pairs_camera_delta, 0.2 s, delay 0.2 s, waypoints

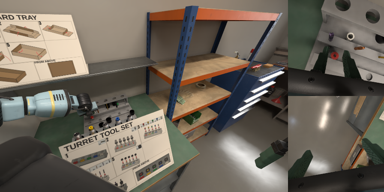R 361 194 246, -1 81 58, -87 -30 40, 110. L -384 126 730, -27 46 84, 83 -33 45, 31. Base. Camera 604, 0 -81 -58

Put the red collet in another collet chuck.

R: position x=-1 y=+0 z=-1 rotation rx=+0.5 ry=+0.0 rz=-0.1 | L: position x=+1 y=+1 z=+1 rotation rx=+0.3 ry=+0.3 rz=+0.0 | base forward=+0 left=+0 turn_left=-0.1
